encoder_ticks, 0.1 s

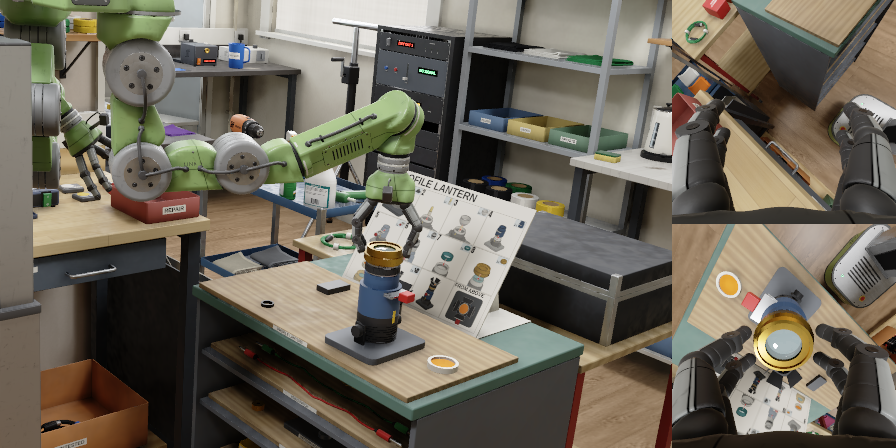R joints 25 2 79 33 117 152 -40, 509 -396 221, 0 0 -100, -66 75 0, 70, tips 18 -43 147, 18 43 147, -18 44 147, -18 -43 147. L joints 62 -47 73 90 109 -154 58, 339 347 201, 52 -37 -77, -76 -62 -22, 126, tips 18 74 147, 18 -74 147, -18 -74 147, -18 74 147. Torso joints 833. Base. Camera -702 -1548 744, 66 70 -28, 74 -66 8
2332,2073,2949,2422,3380,3773,1597,70,18,-43,147,18,43,147,-18,44,147,-18,-43,147,2757,1517,2882,3075,3292,296,2707,126,18,74,147,18,-74,147,-18,-74,147,-18,74,147,833,0,0,2048

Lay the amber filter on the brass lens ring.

2337,2129,2954,2371,3381,3770,1531,75,18,-45,147,18,46,147,-18,46,147,-18,-45,147,2755,1518,2881,3076,3291,297,2706,126,18,74,147,18,-74,147,-18,-74,147,-18,74,147,833,0,0,2048
